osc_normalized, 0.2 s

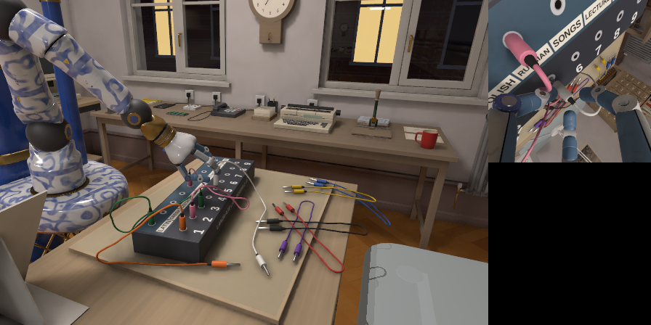R 500 175 127, 53 51 -68, 49 47 73, 32, tips 0 -26 146, 20 11 146, -20 12 146. Base. Camera 983 -508 478, -45 81 -36, 87 49 1

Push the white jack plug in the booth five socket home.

[0.000, 0.000, 0.000, 0.000, 0.000, 0.000, 0.73, 0.000, 0.000, 0.000, -0.059, -0.034, 0.000, 0.065, -0.032, 0.001, 0.000, 0.000, 0.000]
